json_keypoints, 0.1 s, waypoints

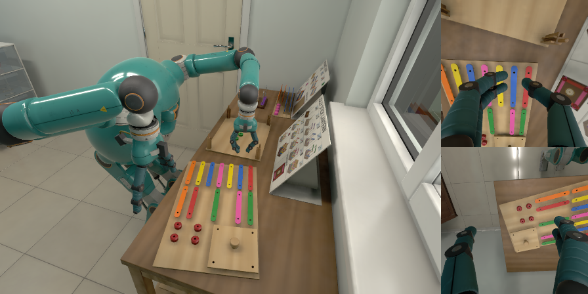R 365 -471 251, 0 0 -100, 0 100 0, 126, tips 0 -75 146, 12 74 147, -12 74 147. L 494 -40 107, -1 0 -100, 98 20 -1, 23, tips 0 21 146, 12 -19 147, -12 -19 147. Base. Camera 643 -831 666, -24 78 -57, 95 31 3
{"right": {"points": [365.3, -471.3, 370.8, 365.2, -544.4, 250.8, 365.4, -398.3, 250.7], "thumb": [0.0, -74.9, 145.6], "index": [11.5, 73.7, 146.7], "middle": [-11.5, 73.6, 146.7]}, "left": {"points": [494.9, -39.8, 226.7, 515.1, -35.4, 106.6, 473.1, -43.9, 106.8], "thumb": [0.0, 20.8, 145.8], "index": [11.5, -19.1, 146.5], "middle": [-11.5, -19.2, 146.8]}, "base": [0.0, 0.0, 0.000]}

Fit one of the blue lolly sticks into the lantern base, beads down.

{"right": {"points": [365.3, -471.0, 370.7, 365.2, -544.0, 250.7, 365.4, -397.9, 250.7]}, "left": {"points": [498.1, -63.9, 182.6, 519.6, -59.7, 62.7, 477.9, -68.5, 62.5], "index": [11.5, -19.2, 146.5], "middle": [-11.5, -19.0, 146.7]}, "base": [0.0, -0.3, 0.000]}
